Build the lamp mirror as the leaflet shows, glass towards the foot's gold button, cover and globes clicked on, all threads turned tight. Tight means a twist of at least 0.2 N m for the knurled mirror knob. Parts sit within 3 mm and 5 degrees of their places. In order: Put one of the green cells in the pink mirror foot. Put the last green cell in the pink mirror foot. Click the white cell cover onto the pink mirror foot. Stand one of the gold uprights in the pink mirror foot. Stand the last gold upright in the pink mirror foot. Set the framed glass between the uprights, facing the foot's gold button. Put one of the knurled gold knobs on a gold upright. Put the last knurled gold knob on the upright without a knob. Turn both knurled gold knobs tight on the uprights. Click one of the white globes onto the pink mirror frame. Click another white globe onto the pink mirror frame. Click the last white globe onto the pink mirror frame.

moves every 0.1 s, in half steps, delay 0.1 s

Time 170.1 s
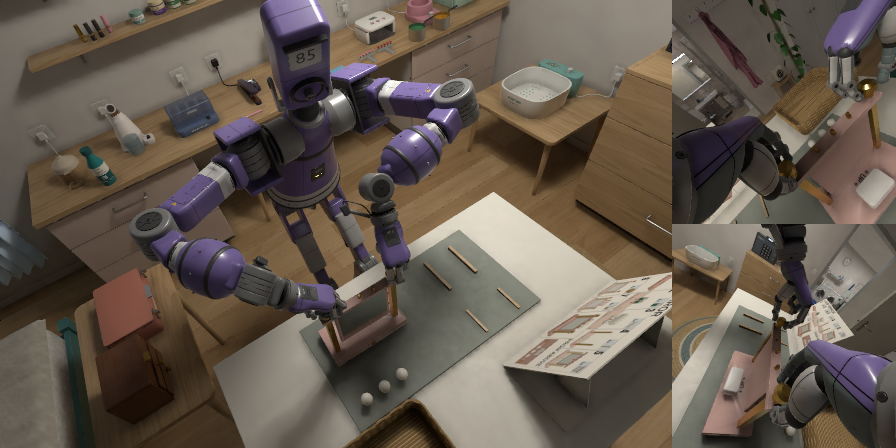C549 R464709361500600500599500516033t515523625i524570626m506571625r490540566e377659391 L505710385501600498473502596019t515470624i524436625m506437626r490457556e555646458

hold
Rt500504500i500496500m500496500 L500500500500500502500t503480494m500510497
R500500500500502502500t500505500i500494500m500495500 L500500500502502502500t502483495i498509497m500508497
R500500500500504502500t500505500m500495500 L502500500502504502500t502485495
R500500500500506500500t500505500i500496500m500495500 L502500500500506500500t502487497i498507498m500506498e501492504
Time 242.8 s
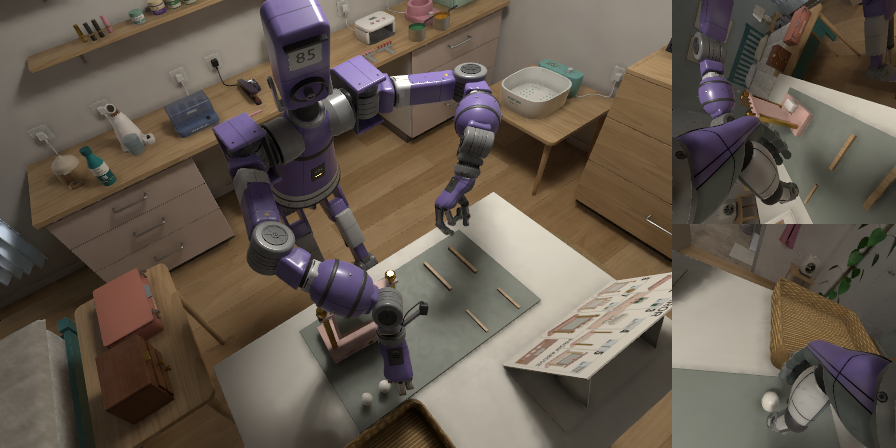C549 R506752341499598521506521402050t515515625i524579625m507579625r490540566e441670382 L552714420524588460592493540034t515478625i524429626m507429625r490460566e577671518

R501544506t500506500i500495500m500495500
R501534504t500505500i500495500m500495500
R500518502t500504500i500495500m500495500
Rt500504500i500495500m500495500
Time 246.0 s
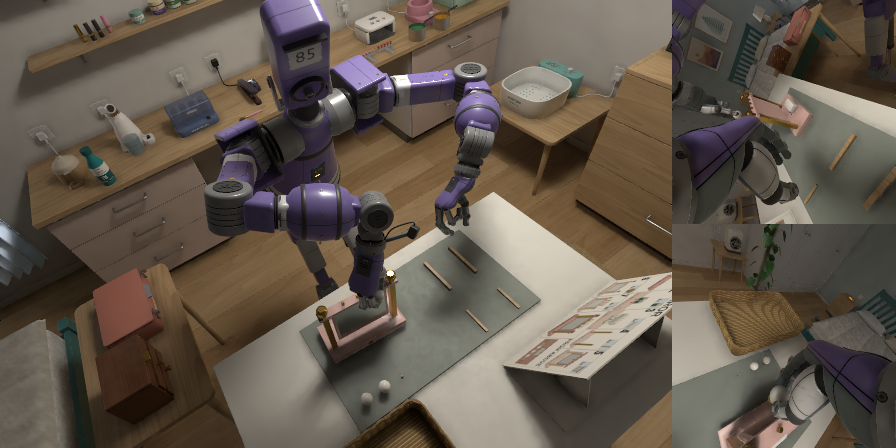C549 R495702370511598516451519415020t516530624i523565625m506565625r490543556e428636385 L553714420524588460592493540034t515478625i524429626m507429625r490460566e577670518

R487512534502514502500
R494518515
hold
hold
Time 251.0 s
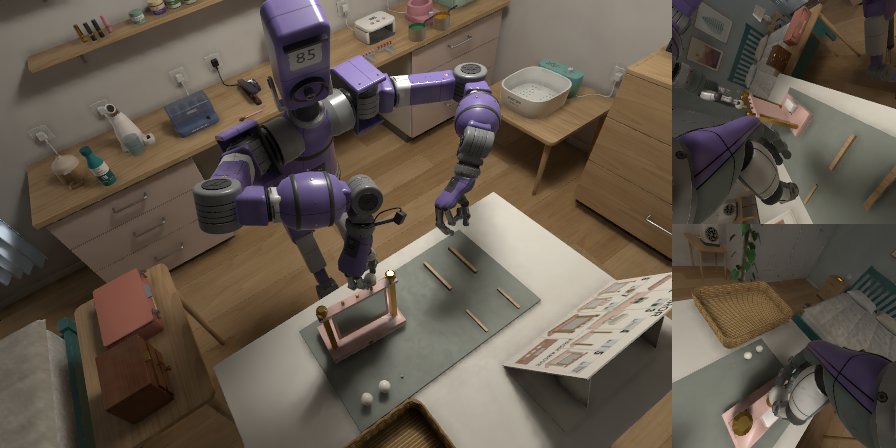C549 R492701378519597515442523422018t515531624i524563625m506564625r490543556e424635385 L553714420524588460592493540034t515478625i524429626m507429625r490460566e577671518

R496512501501502492500
R498510500501502494500
R500512500
R500512500
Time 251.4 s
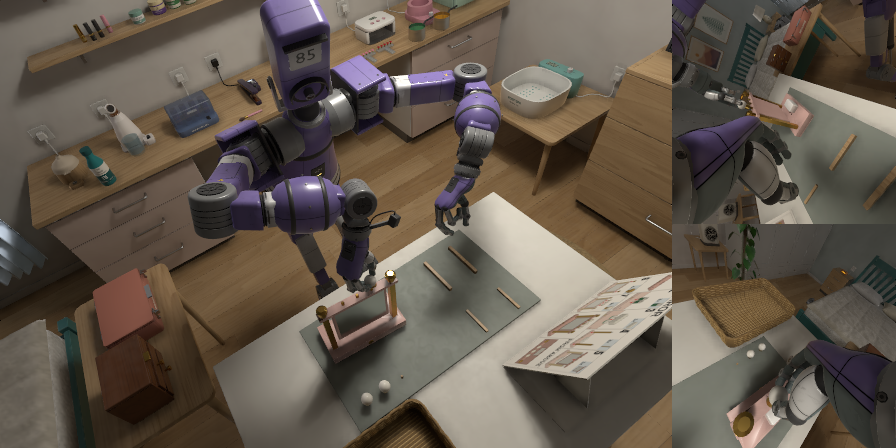C549 R492703378525596515442527423018t515531624i524563625m506564625r490543556e421637384 L552714420524588460592493540034t515478625i524429626m507429625r490460566e577671518

R500500500
hold
R500500500500500500500
hold
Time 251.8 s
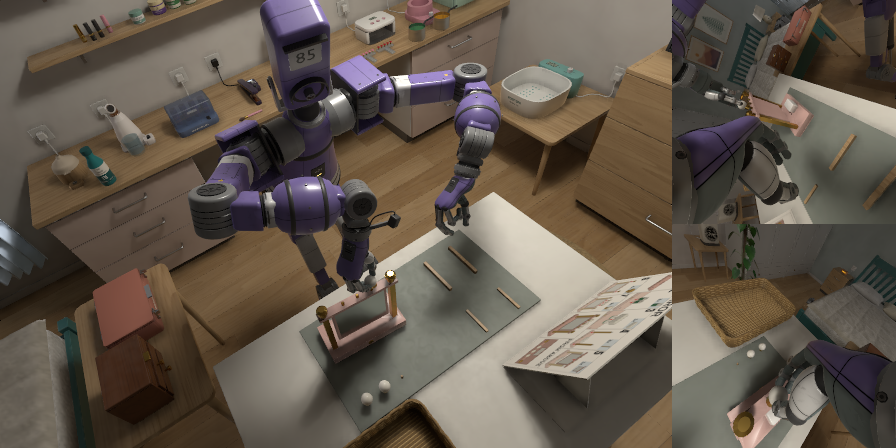C549 R492704378525596515442527423018t515530624i524563625m506563625r490543556e421637384 L553714420524588460592493540034t515478625i524429626m507429625r490460566e577671518

hold
hold
hold
R500490498
R500482498500498500500
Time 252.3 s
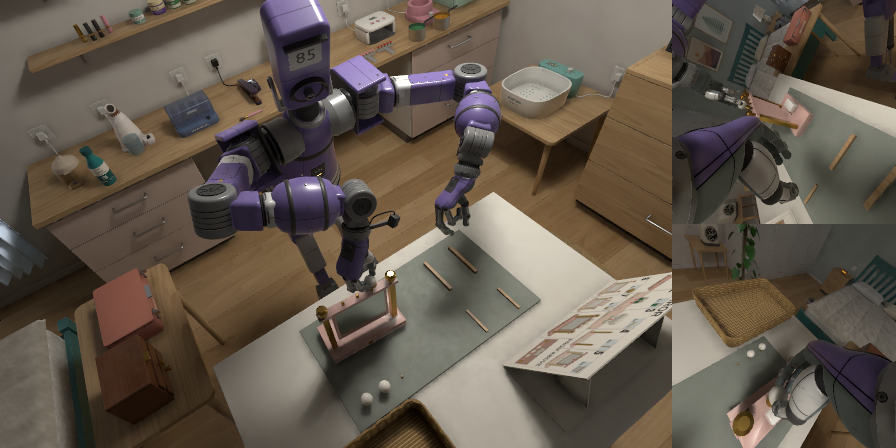C549 R492703378525596515443527423018t515530624i524563625m506563625r490543556e421637384 L552714420524588460592493540034t515478625i524429626m507429625r490460566e577671518

R500486500
hold
hold
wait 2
R500502500t504517495i498492497m500492497
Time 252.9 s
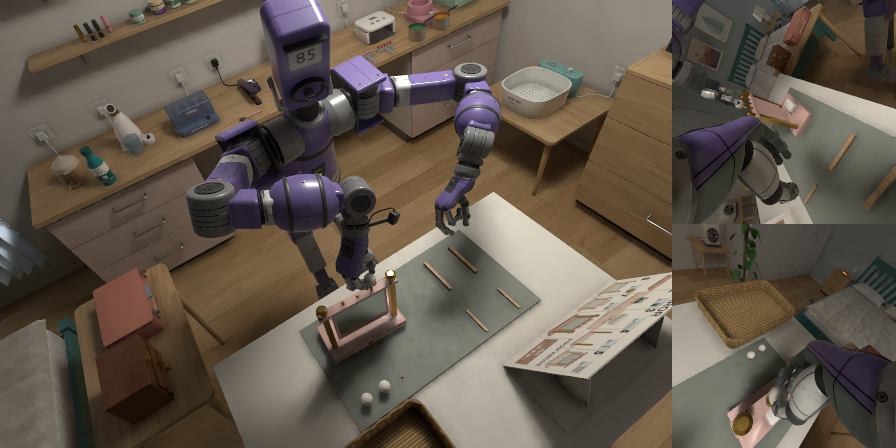C549 R492701378525596515443527422018t515531624i524563625m506563625r490543556e421636384 L552714420524588460592493540034t515478625i524429626m507429625r490460566e577671518

R500506500498502498500
R500512500497502496500
R500512500
R500512500
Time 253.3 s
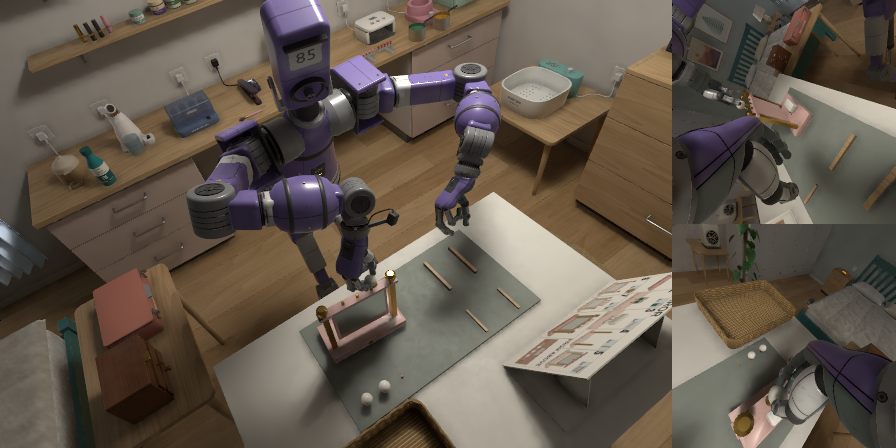C549 R492703378526595514443527422018t517531624i524564624m506563625r490543556e420637384 L552714420524588460592493540034t515478625i524429626m507429625r490460566e577671518

R500512500t501516495i498490497m500492496
R500512500
R500500500
hold
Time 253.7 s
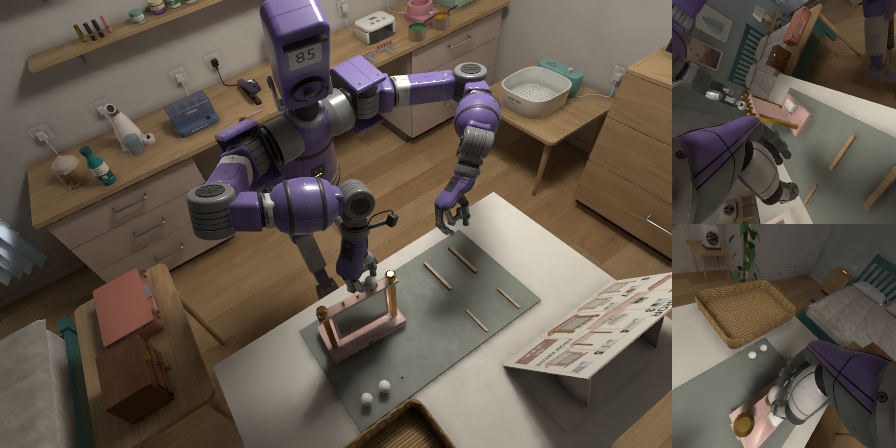C549 R492704378527595513443527422018t517530624i523563624m506563625r490543556e420638384 L552714420524588460592493540034t515478625i524429626m507429625r490460566e577670518

hold
hold
hold
hold
R500490500500500498500
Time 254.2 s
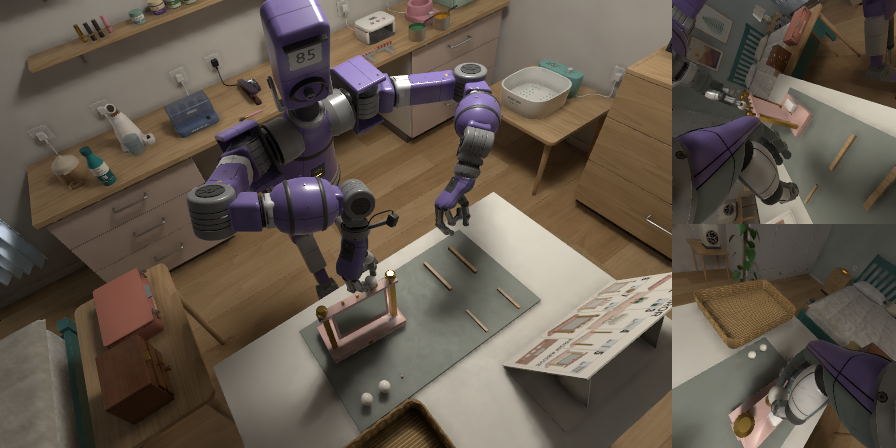C549 R492704378526595514443527422018t516530624i523563624m506563625r490543556e420638384 L552714420524588460592493540034t515478625i524429626m507429625r490460566e577671518

R498482500
R498486500t500517495i499491498
hold
R500498500
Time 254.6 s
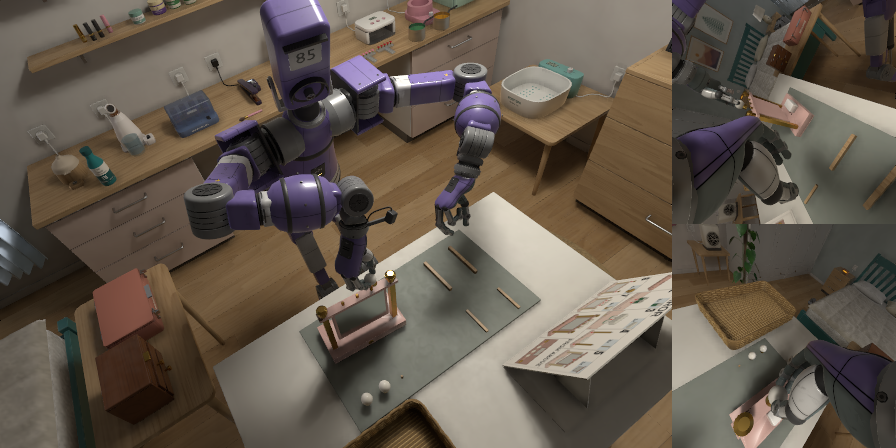C549 R491701378527595514443527422018t516530624i523563625m506563625r490543556e419637384 L552714420524588460592493540034t515478625i524429626m507429625r490460566e577670518

hold
hold
hold
R500504500
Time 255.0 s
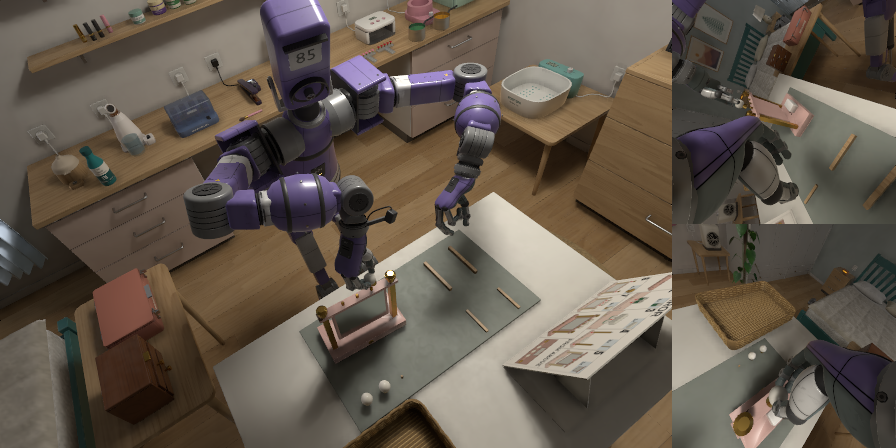C549 R491701378527595513443527422018t514531624i524563625m506564625r490543556e419637384 L552714420524588460592493540034t515478625i524429626m507429625r490460566e577671518

R502508500
R502512500
R502512500502502502500
R500512500
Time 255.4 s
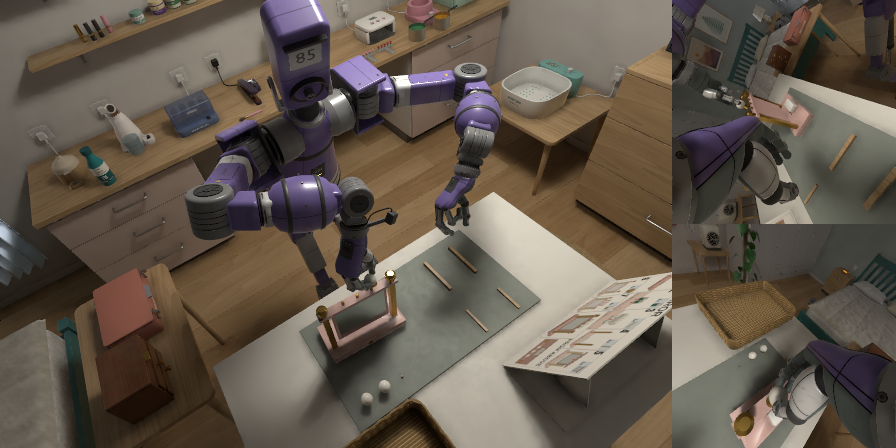C549 R492702378527595513443527422018t514531624i524563625m506564625r490543556e420637384 L552714420524588460592493540034t515478625i524429626m507429625r490460566e577671518

R500512500t503516495
R500500500
hold
hold
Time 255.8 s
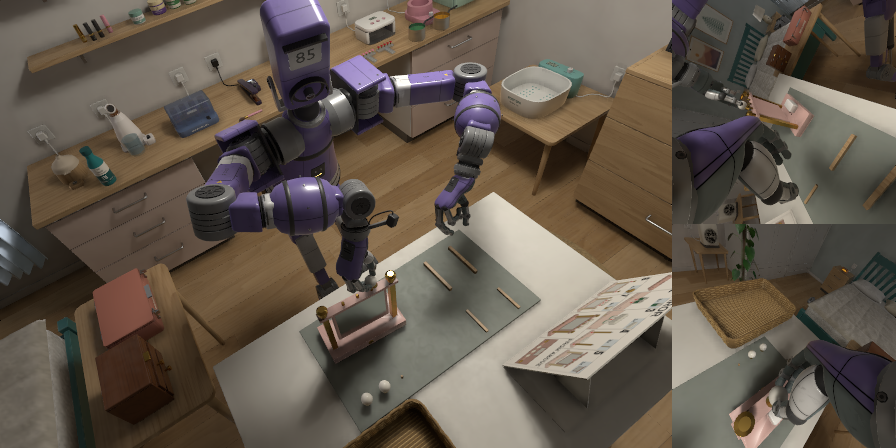C549 R492703378527595514442528423018t514531624i524563625m506564625r490543556e420638383 L552714420524588460592493540034t515478625i524429626m507429625r490460566e577670518

hold
hold
hold
R498490500500498500500
R498482500498498498500
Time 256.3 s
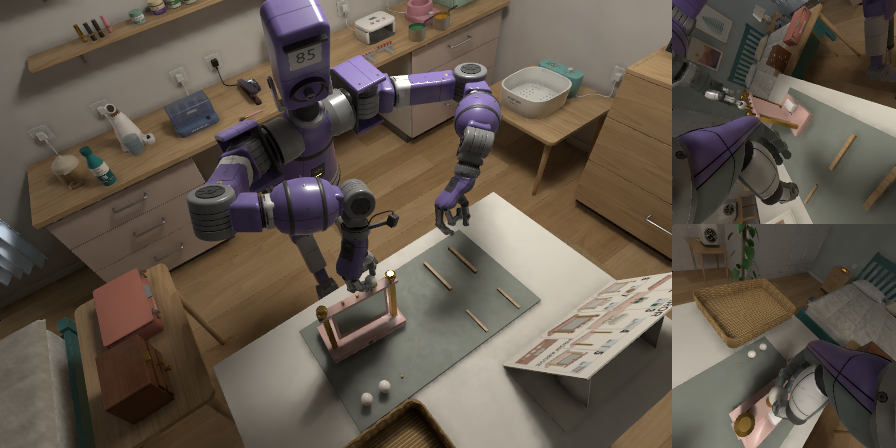C549 R492703378527595514442528423018t514531624i524563625m506564625r490543556e420638384 L552714420524588460592493540034t515478625i524429626m507429625r490460566e577671518

R498484500t504517495i498491497
hold
hold
hold
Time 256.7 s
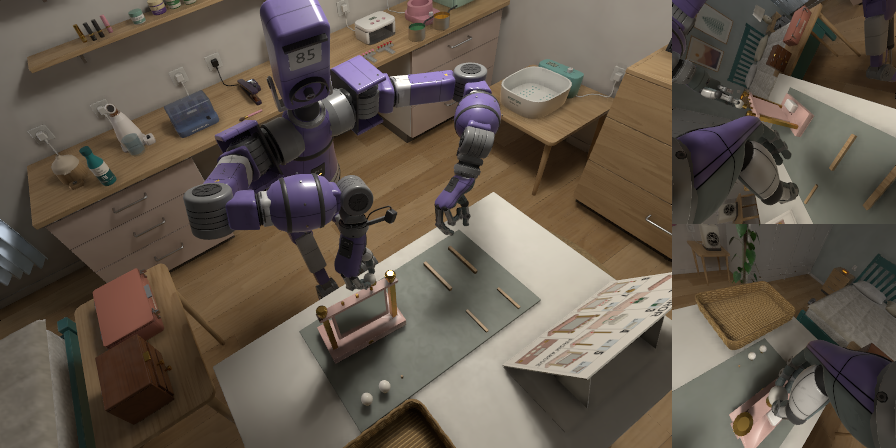C549 R491701378527595513443527422018t515531624i524563625m506564625r490543556e419637384 L552714420524588460592493540034t515478625i524429626m507429625r490460566e577671518

hold
R500502500
R502506500
R502512500502500502500
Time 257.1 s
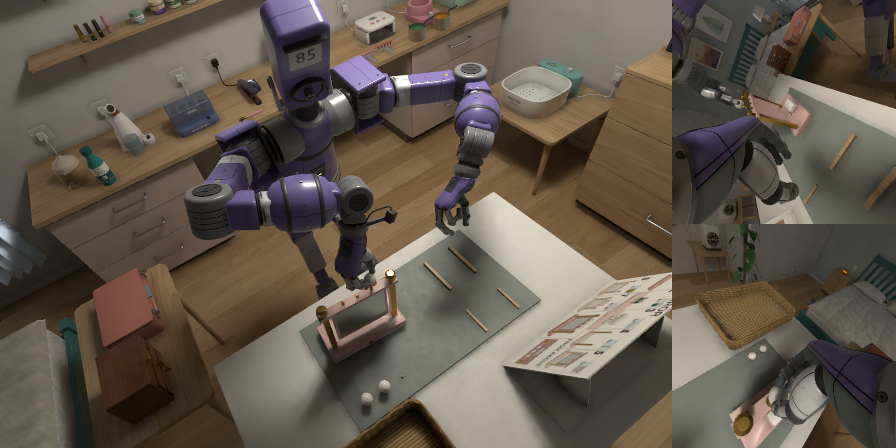C549 R491701378527595513443527422018t516531624i524563625m506564625r490543556e419637384 L552714420524588460592493540034t515478625i524429626m507429625r490460566e577671518

R502512500
R500512498
R500512498
R500512500
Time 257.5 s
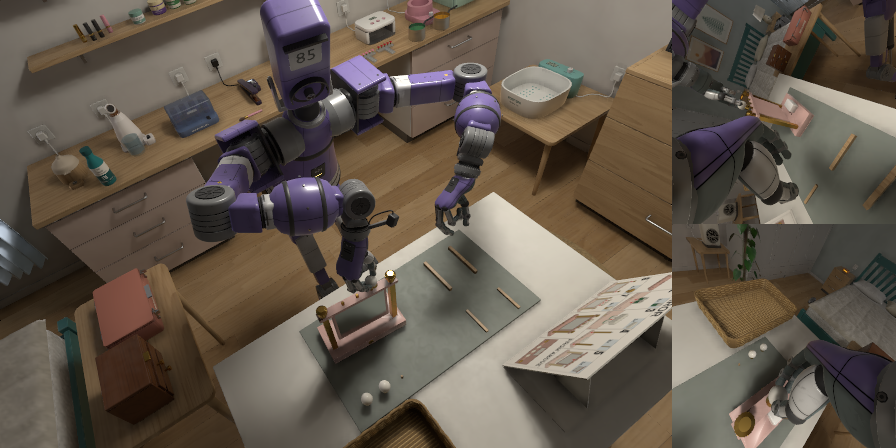C549 R492703378527595514443528423018t516531624i524563625m506564625r490543556e420638383 L553714420524588460592493540034t515478625i524429626m507429625r490460566e577671518

R500500500
hold
hold
hold
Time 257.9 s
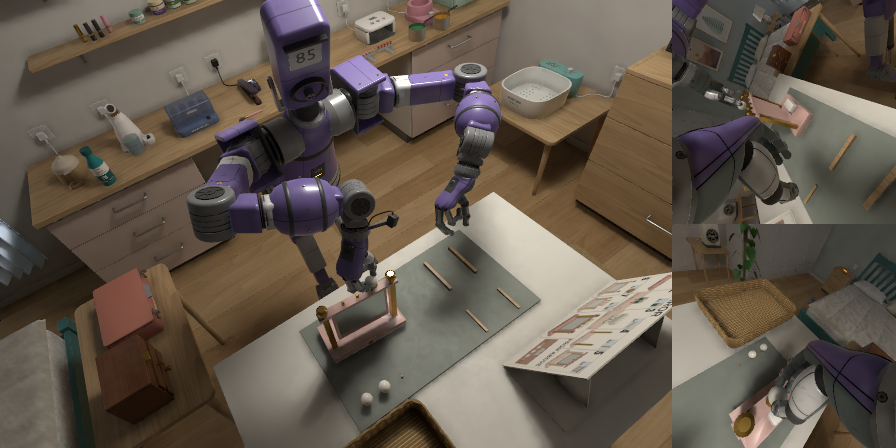C549 R492703378527595514443528423018t516530624i524563625m506563625r490543556e420639383 L553714420524588460592493540034t515478625i524429626m507429625r490460566e577671518

hold
Rt501517495
R500498500
R498488502
R498482502
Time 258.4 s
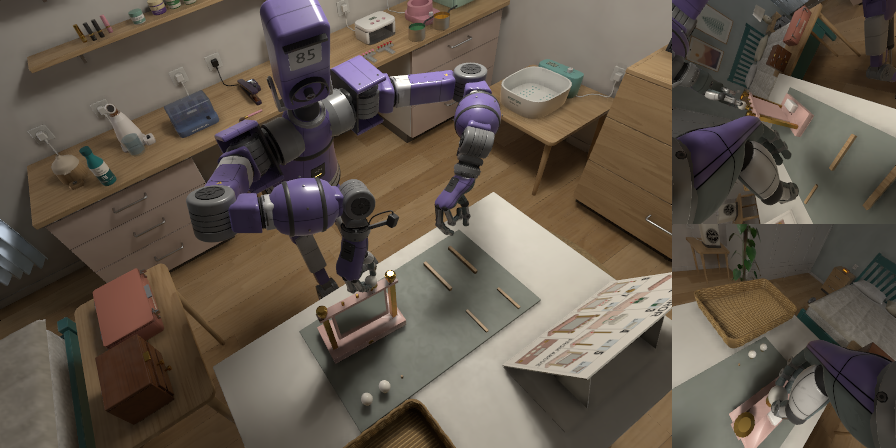C549 R492703378527595514443528423018t515530624i524563625m506564625r490543556e420639383 L552714420524588460592493540034t515478625i524429626m507429625r490460566e577671518

R498486502
hold
hold
hold
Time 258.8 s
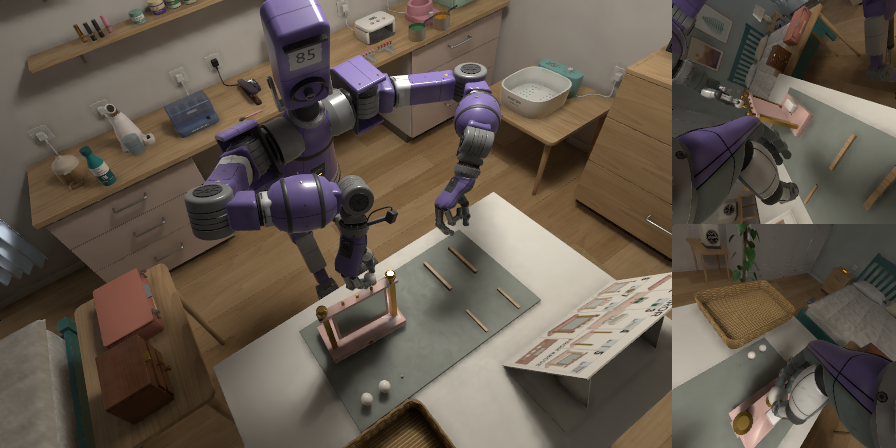C549 R491701378527595514443528423018t515530624i524563625m506564625r490543556e420638384 L552714420524588460592493540034t515478625i524429626m507429625r490460566e577671518

hold
R502500500495500507500
R504500501492498513500
R506498501491498518500
R506498501489498518500
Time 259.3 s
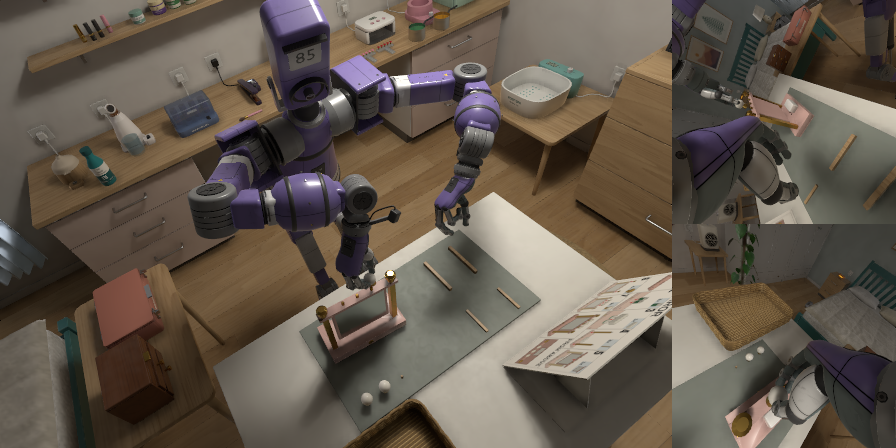C549 R492701378522597512442523422018t515530624i524563625m506564625r490543556e423637384 L552714420524588460592493540034t515478625i524429626m507429625r490460566e577671518

R506500501489500520500
R505500503489500520500
R505500503491500518500e539484514
R504500501492498513500
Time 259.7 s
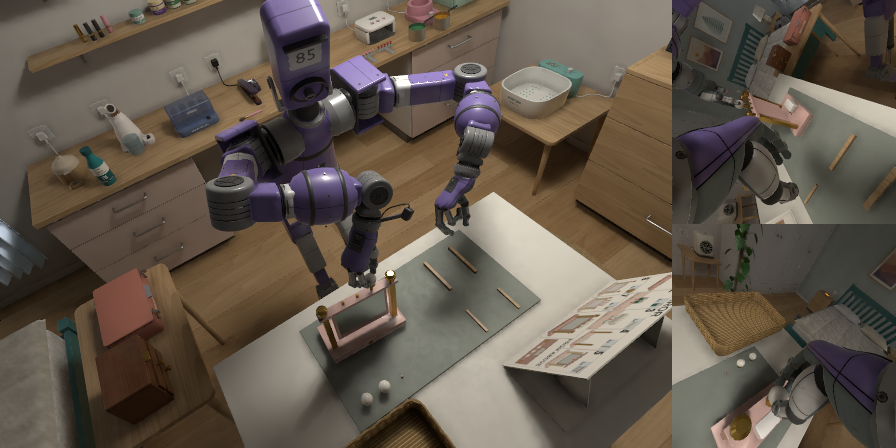C549 R492701378508600504440508420018t515530624i524563625m506564625r490543556e432635386 L552714420524588460592493540034t515478625i524429626m507429625r490460566e577671518

Re518486511
R500500500498500502500
hold
hold
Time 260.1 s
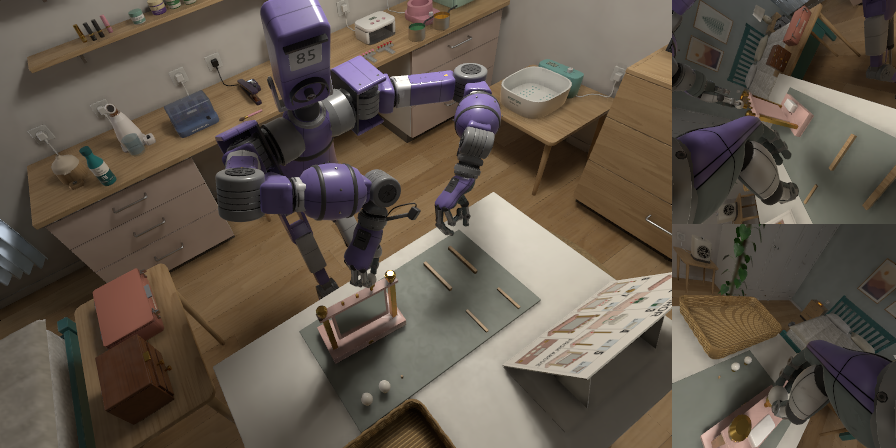C549 R493701378502600501441501420018t515530624i524563625m506564625r490543556e436632388 L552714420524588460592493539034t515478625i524429626m507429625r490460566e577671518

hold
R500502500
R500506500
R498510500500500502500
R498512500501500504500
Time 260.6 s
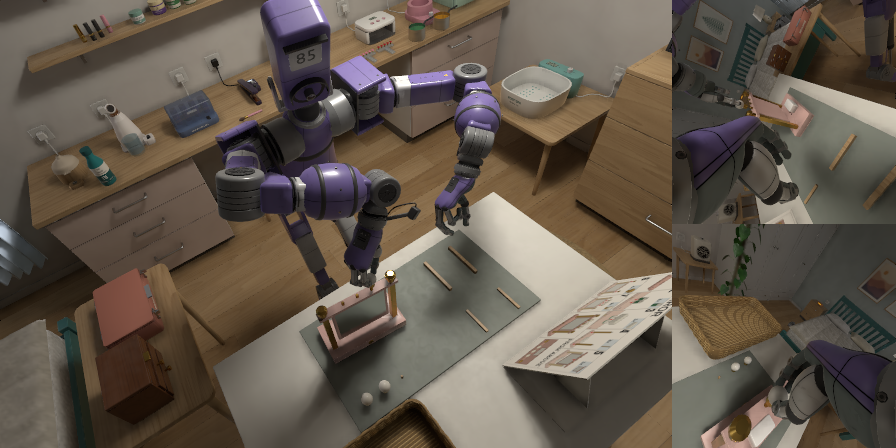C549 R493701378502600501441502420018t515530624i524563625m506564625r490543556e436632388 L552714420524588460592493540034t515478625i524429626m507429625r490460566e577671518

R500512500
R500512500
R500512500
R500512500
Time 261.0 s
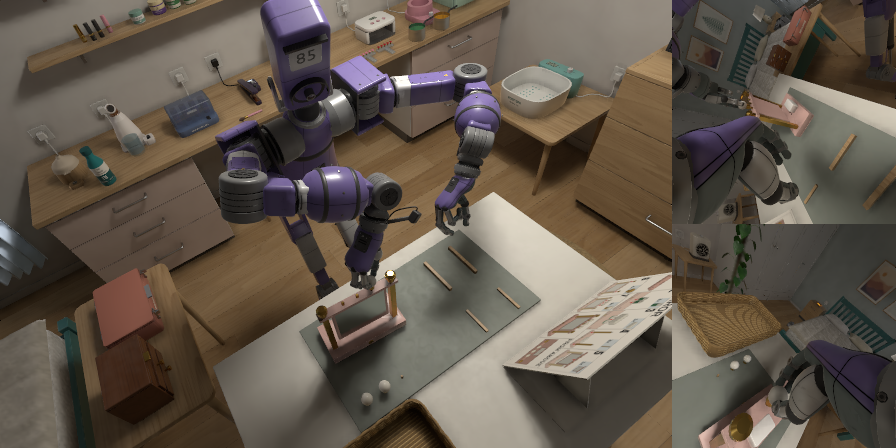C549 R492704378500600501441501420018t515530624i524563625m506564625r490543556e437633388 L553714420524588460592493540034t515478625i524429626m507429625r490460566e577671518

R500510500
R500506500
hold
hold
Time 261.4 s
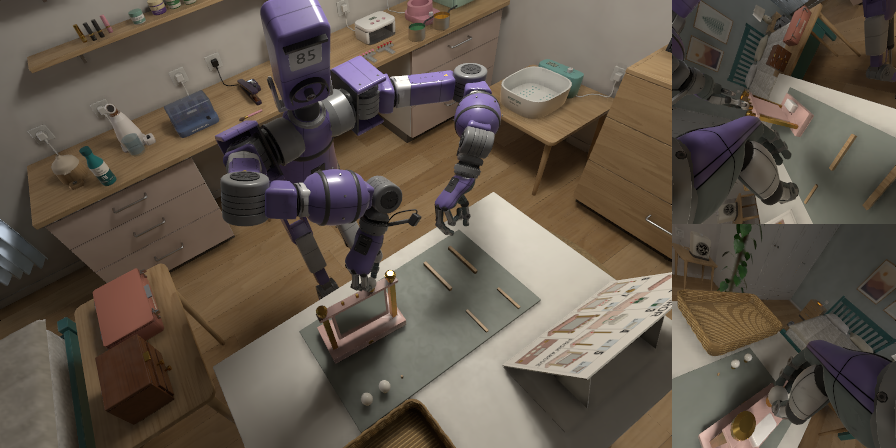C549 R492706379500600501441501420018t515530624i524563625m506564625r490543556e437635387 L553714420524588460592493540034t515478625i524429626m507429625r490460566e577671518

hold
R500504500t503526490i498487495m499488495
R500508500t504531487i498484494m499486494
R500512500t504532486i497483493m499484493
R500518500i497482493
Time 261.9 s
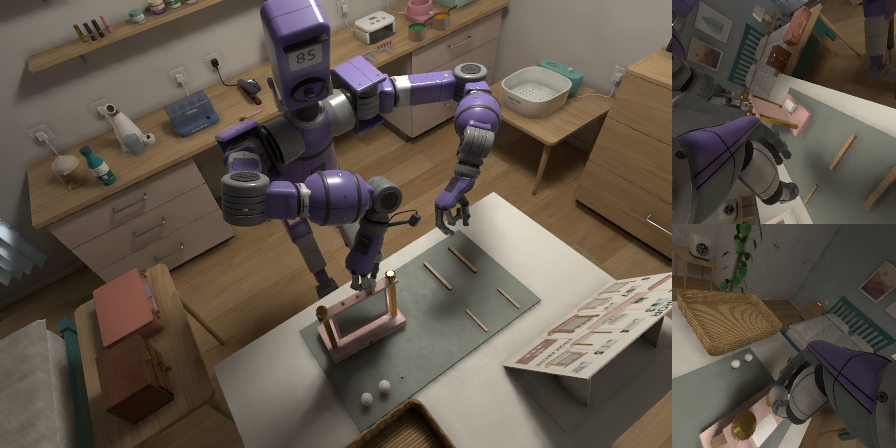C549 R492706378500600500440501420016t514532624i524563625m505563625r490543556e437635387 L552714420524588460592493540034t515478625i524429626m507429625r490460566e577671518

R498522500t505531487
R498524500m501484493
R498526500t505532486i498485495
hold
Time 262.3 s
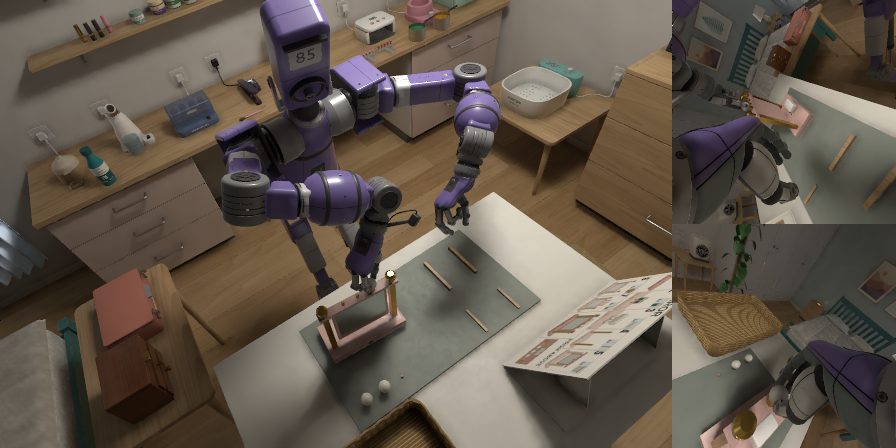C549 R492707378501600500440500420016t514532624i524563625m506563625r490543556e437635387 L552714420524588460592493540034t515478625i524429626m507429625r490460566e577671518

R500526500
hold
R498528500
hold
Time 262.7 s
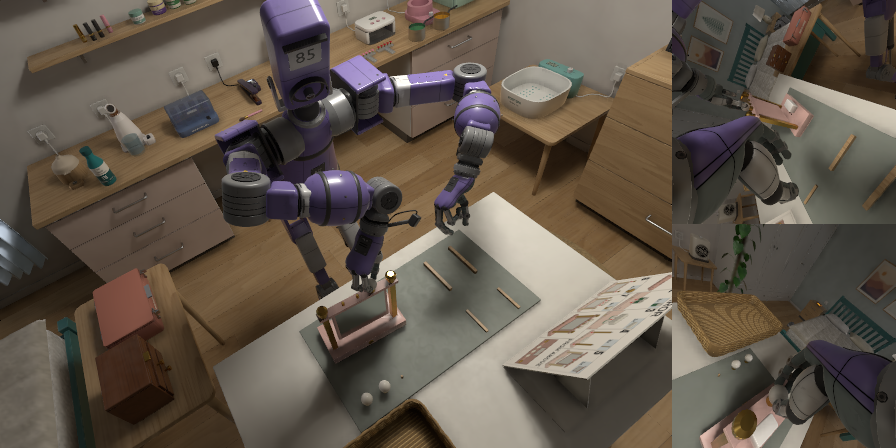C549 R492707378501600500440500420016t515532624i525563625m507564625r490543556e438635387 L552714420524588460592493540034t515478625i524429626m507429625r490460566e577671518

hold
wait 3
R500520500t502517495i498492498m499491497
R500512500t501500500i500499500m500499500
R500508500t500499500i500501500m500501500
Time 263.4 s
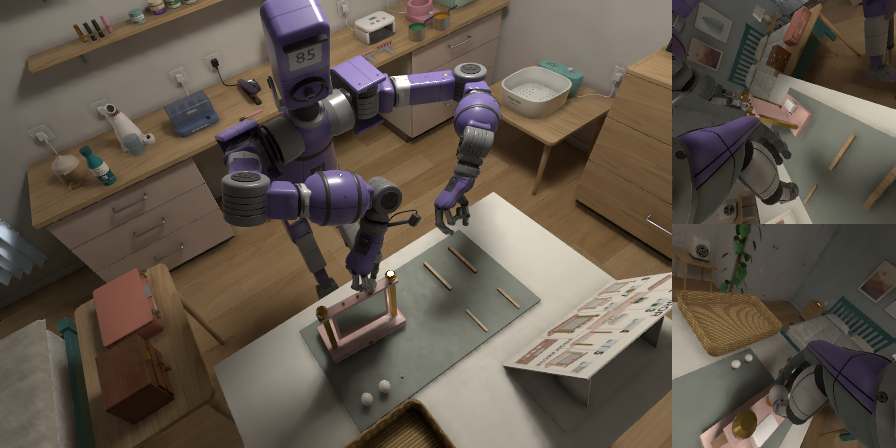C549 R492706379501600500440500420017t514532624i525564625m506564625r490543556e438635387 L552714420524588460592493540034t515478625i524429626m507429625r490460566e577671518

R498506500t500499500i500502500m501502500
R498502500t500499500i500502500m500503500
R500498500t501498500i500502500m500503500
Rt501492500i499507500m500507500r500499504
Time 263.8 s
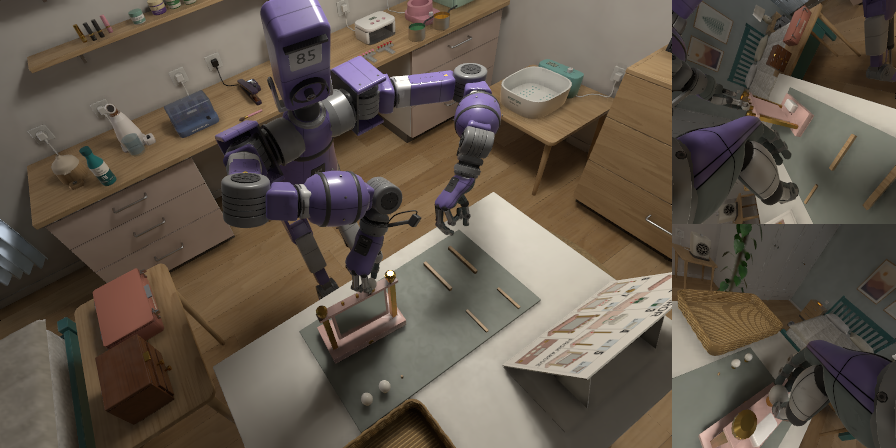C549 R492706379500600501441501420022t514529624i525566625m507566625r490543556e437635387 L553714420524588460592493540034t515478625i524429626m507429625r490460566e577671518

Rt501492500m500505500r500499505
Rt500495500i499503500r500499505
Ri499500500r500499505
Rr500499505
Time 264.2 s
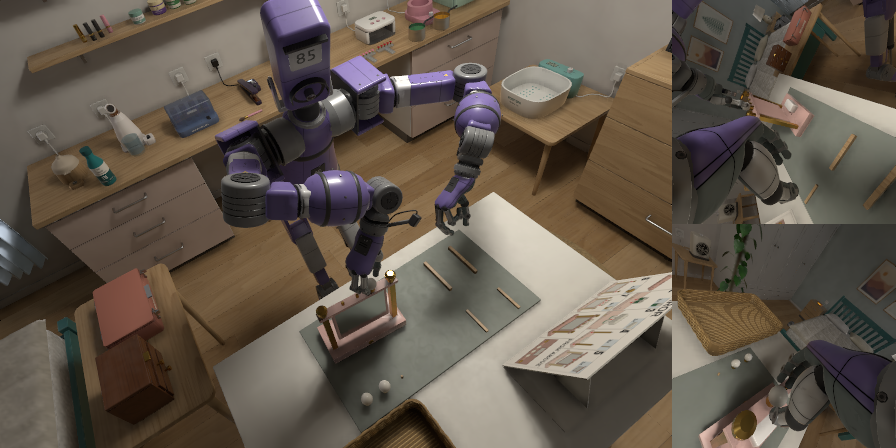C549 R492706379500600501441501420035t515522624i524572625m507572625r490542561e437635387 L552713420524588460592493540034t515478625i524429626m507429625r490460566e577671518

Rr500499504
R500498500t500497500i500504500m500503500
R500478500t500493500i500508500m500508500
R501460494502498500500
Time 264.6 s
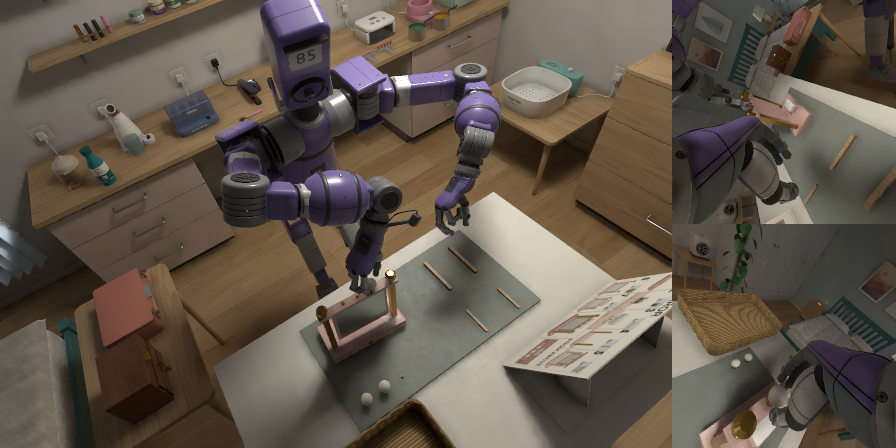C549 R492706379500600501441501420039t515520624i524574625m507574625r490540566e437635387 L553714420524588460592493540034t515478625i524429626m507429625r490460566e577671518

R509462468506494497500
R517482443510492496500
R518516424512490496500e492520489
R513546419512486496500e495534485
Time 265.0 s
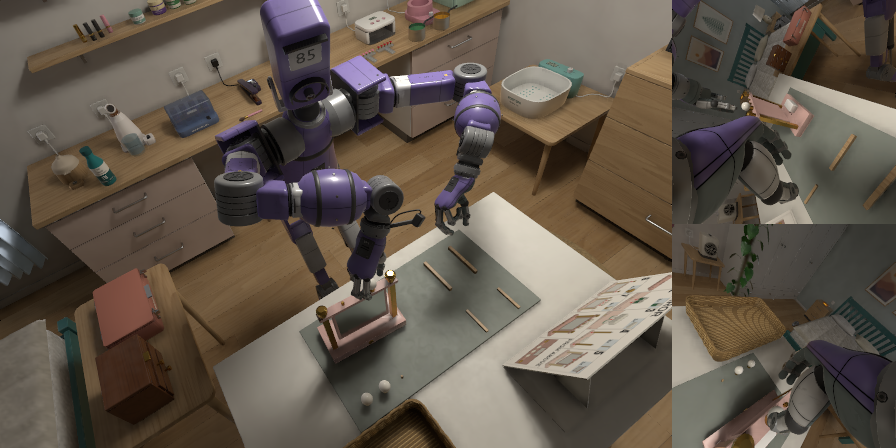C549 R495700371502600506444506417050t515515624i524579625m507580625r490540566e435634387 L552714420524588460592493540034t515478625i524429626m507429625r490460566e577671518

R507564420512484498500e501546482
R502574425512484500500e505550483
R501578431511484502500
R501584435509482505500
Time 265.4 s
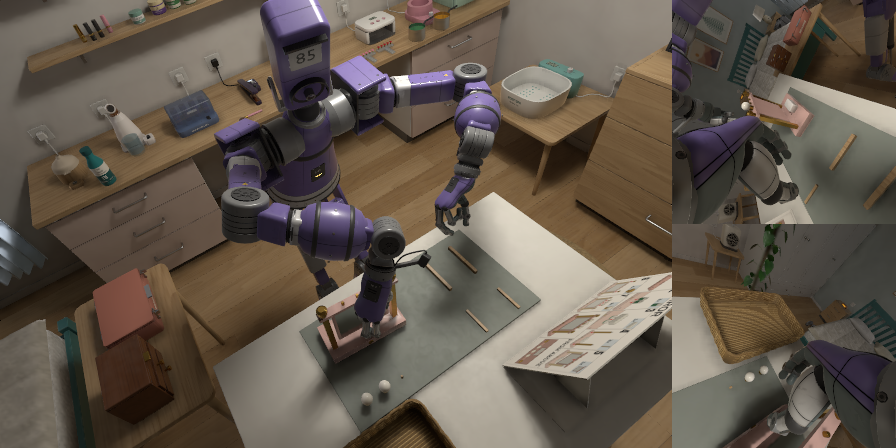C549 R496713354501599516454514413050t515515624i524579625m507580625r490540566e435642384 L552714420524588460592493539034t515478625i524429626m507429625r490460566e577671518

R502582437509480507500
R500586441510480509500
R501590443508478511500
R501590447506476511500e549566512
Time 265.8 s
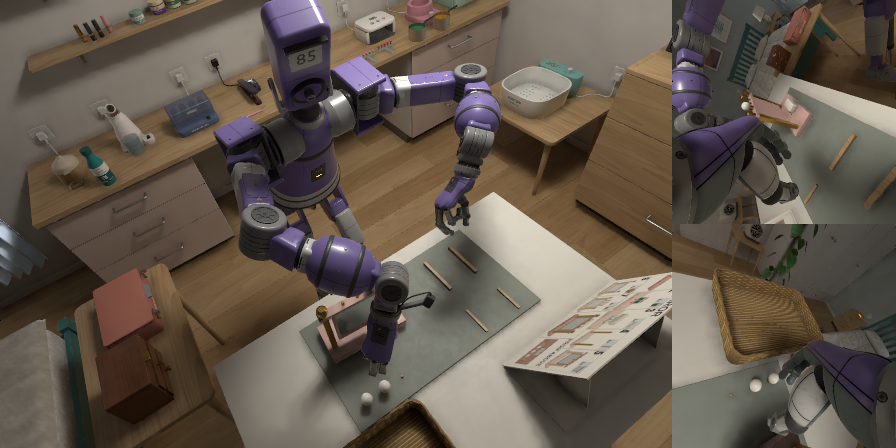C549 R496731341492597523465519408050t515514624i524579625m507580625r490540566e440656382 L552714420524588460592493540034t515478625i524429626m507429625r490460566e577671518

R503586457506476511500e552566518
R503578469504478512500e548564522
R500568486501486508500
R499542496499492504500
